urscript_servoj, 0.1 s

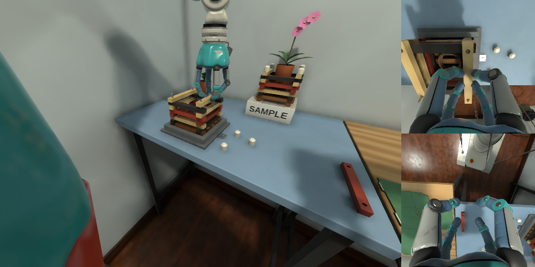R joints 110 38 -94 124 101 -66 44, 301 -59 164, 1 0 -100, 50 86 1, 44, tips 0 -28 123, 28 0 123, 0 29 123, -28 0 123. L joints 99 73 -108 110 -79 65 17, 436 316 126, 0 1 -100, 83 -56 -1, 20, tips 0 16 122, 17 0 122, 0 -17 123, -17 0 122. Torso joints 432. Base. Head 45 33. Camera 140 63 245, 59 59 -54, 71 -71 0
servoj([1.9240, 0.6637, -1.6371, 2.1726, 1.7711, -1.1484, 0.7710]) # right
rq_move(167) # right
set_thumb([0.000, -0.028, 0.123]) # right
set_index([0.028, 0.000, 0.123]) # right
set_middle([0.000, 0.029, 0.123]) # right
set_ring([-0.028, 0.000, 0.123]) # right
servoj([1.7322, 1.2676, -1.8791, 1.9178, -1.3742, 1.1268, 0.2890]) # left
rq_move(215) # left
set_thumb([0.000, 0.016, 0.122]) # left
set_index([0.017, 0.000, 0.122]) # left
set_middle([0.000, -0.017, 0.123]) # left
set_ring([-0.017, 0.000, 0.122]) # left
set_torso([0.432])
set_base([0.000, 0.000, 0.0000])
set_head([0.7858, 0.5748])

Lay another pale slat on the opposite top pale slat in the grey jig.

set_index([0.029, 0.000, 0.123]) # right
set_ring([-0.029, 0.000, 0.123]) # right
servoj([1.7211, 1.2634, -1.8815, 1.9155, -1.3833, 1.1170, 0.2907]) # left
rq_move(245) # left
set_thumb([0.000, 0.003, 0.115]) # left
set_index([-0.003, 0.000, 0.111]) # left
set_middle([0.000, 0.005, 0.111]) # left
set_ring([0.005, 0.000, 0.111]) # left
